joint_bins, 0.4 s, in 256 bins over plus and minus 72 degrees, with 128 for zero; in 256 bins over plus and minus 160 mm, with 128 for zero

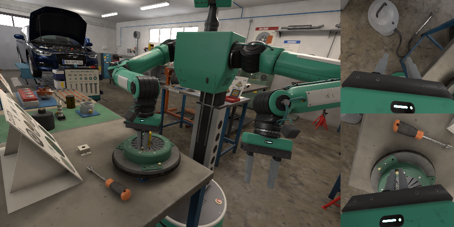R joints 70 2 -81 75 -112 93 38, 593 98 134, 0 -1 -100, 54 -84 1, 9. L joints 50 80 -66 120 57 -72 -110, 499 456 153, 30 15 -94, 43 -90 -1, 46. Torso joints 732. Base. Camera 948 489 445, -74 -59 -33, -64 76 9

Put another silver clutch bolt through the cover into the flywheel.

125 123 125 119 125 122 123 0 128 128 128 128 128 128 128 107 128 128 128 128
